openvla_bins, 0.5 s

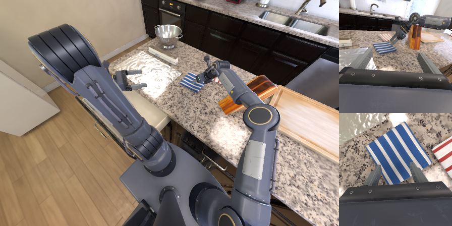R 199 -225 781, -25 0 97, 90 -38 23, 68. L -145 -182 588, 93 -22 28, 35 75 -56, 110. Camera 1537, 0 -51 -86

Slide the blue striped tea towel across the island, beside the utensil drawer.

126 126 131 127 129 127 158 128 128 128 128 128 128 255
